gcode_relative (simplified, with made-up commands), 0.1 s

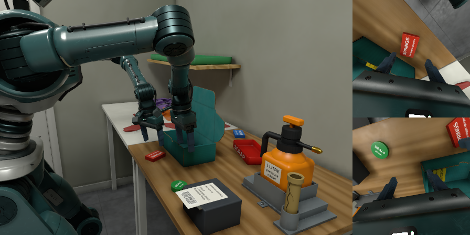R 482 -110 112, 12 -1 -99, 0 100 -1, 79. L 419 63 74, 18 10 -98, -47 88 0, 77. Base. Camera 129 -842 442, 38 88 -28, 92 -40 0

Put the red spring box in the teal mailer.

T1 G91 G1 X-14.0 Y-18.2 Z-2.3 A0.0 B-1.3 C0.0 S82.3
T2 G91 G1 X0.7 Y-3.2 Z-4.7 A0.1 B-0.1 C0.1 S77.0
